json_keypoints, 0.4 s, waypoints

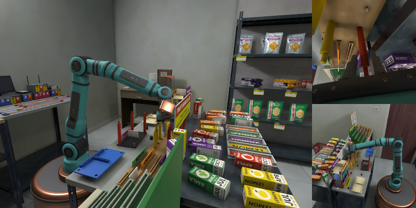R 679 358 99, 53 -25 -81, 43 90 0, 34. Base. Camera 1304 -169 458, -79 56 -24, 57 82 1
{"arm": {"points": [615.7, 388.5, 196.8, 667.3, 334.0, 99.5, 690.5, 382.5, 99.4]}, "base": [0.0, 0.0, 0.000]}

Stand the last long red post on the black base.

{"arm": {"points": [615.7, 388.4, 200.9, 674.6, 349.2, 103.4, 683.2, 367.3, 103.5]}}
